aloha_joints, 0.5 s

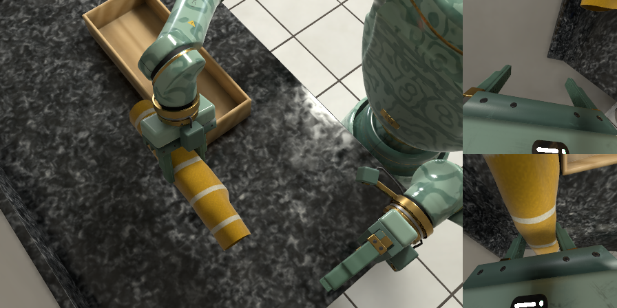R joints 119 20 -85 62 -110 102 -81, 663 -94 144, 20 29 -93, -98 -2 -22, 54. L joints 131 52 -106 131 51 -90 31, 603 198 214, 99 0 -16, -16 0 -99, 110. Torso joints 214. Base. Camera 768 187 873, -23 -32 -92, -81 59 0
[2.292, 0.904, -1.849, 2.290, 0.891, -1.572, 0.537, 1.00, 2.075, 0.355, -1.491, 1.079, -1.912, 1.784, -1.422, 0.49, 0.214, 0.000, 0.000, 0.000]

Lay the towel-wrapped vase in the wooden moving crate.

[2.292, 0.905, -1.850, 2.290, 0.892, -1.572, 0.537, 1.00, 2.115, 0.645, -1.536, 1.282, -1.852, 1.924, -1.561, 0.40, 0.214, 0.000, 0.000, 0.000]
